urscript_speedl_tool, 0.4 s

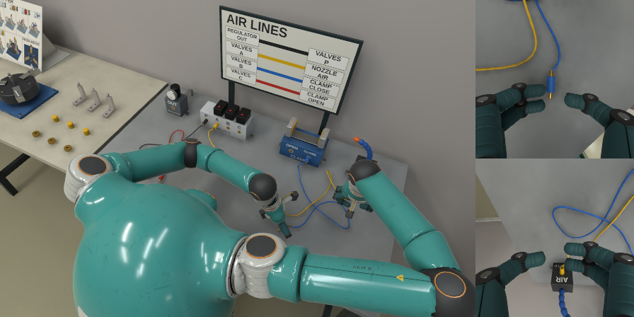R 374 822 515, 24 94 22, -87 11 48, 23, tips 0 -20 129, 12 19 131, -12 20 131. L 158 906 487, 33 94 3, 36 -10 -93, 23, tips 0 21 130, 12 -19 131, -12 -19 131. Base. Camera 943, 1 76 64, 100 -2 0

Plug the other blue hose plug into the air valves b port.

speedl(in_tool([0.000, 0.000, 0.000, 0.00, 0.00, 0.00]), a=5) # right
rq_move(209) # right
set_thumb([0.000, 0.000, 0.000]) # right
set_index([0.000, 0.000, 0.000]) # right
set_middle([0.000, 0.000, 0.000]) # right
speedl(in_tool([0.023, -0.012, 0.062, 0.21, -0.63, 0.02]), a=5) # left
rq_move(209) # left
set_thumb([0.000, 0.000, 0.000]) # left
set_index([0.000, 0.000, 0.000]) # left
set_middle([0.000, 0.000, 0.000]) # left
set_base([0.000, 0.000, 0.000])
